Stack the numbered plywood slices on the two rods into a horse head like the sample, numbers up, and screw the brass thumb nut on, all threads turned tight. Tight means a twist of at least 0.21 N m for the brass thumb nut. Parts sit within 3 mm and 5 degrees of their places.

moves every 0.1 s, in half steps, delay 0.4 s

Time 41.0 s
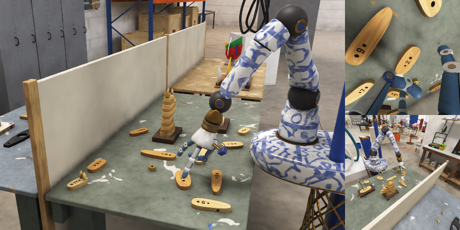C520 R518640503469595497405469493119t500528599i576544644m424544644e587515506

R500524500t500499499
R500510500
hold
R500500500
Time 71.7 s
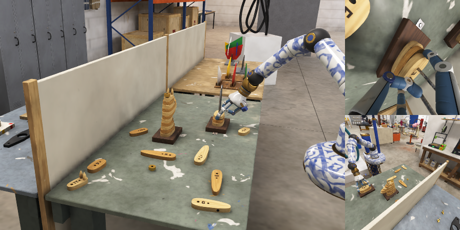C520 R567641634449585514418447523083t500528600i554527652m446526652e641538577

Ri508505499m491506498
Ri509506498m490507497
Ri507506497m493507497
Rt500500501i504505497m496506497
Rm499504498
Rt500501502i501502498
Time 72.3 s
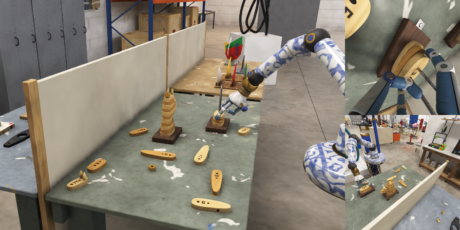C520 R567641634450585514418447523092t500527598i560531651m439530651e641538577

Rt500501502m500501499
Rt500501501i500501499
Rt500499498
hold
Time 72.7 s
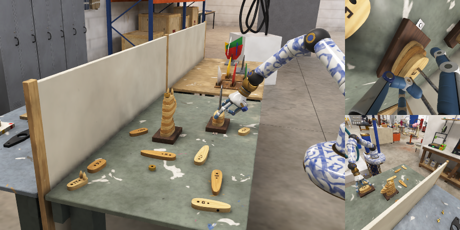C520 R567641634449585514418447523103t500527599i566537648m433537648e641538577

R504496498t500499498
R519478492t500499499
R536456484t500500499
R548430477
R549414470
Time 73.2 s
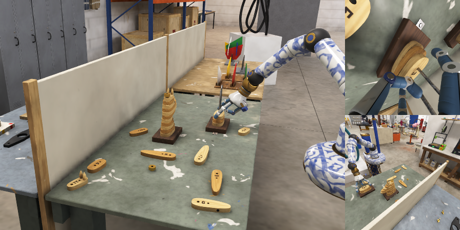C520 R567641634449585514418447523104t500527598i566538647m433538647e641538577

R547406467t500500501
R540404465
R538400466t500501502
R536400466
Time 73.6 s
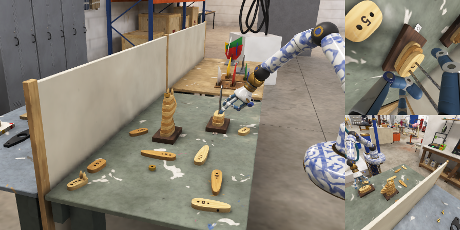C520 R574631631449585515418447523104t500527597i566538647m433538647e647529572

R532400464t500501502
R528404465t500500501
R523418471t500499498
R516438480
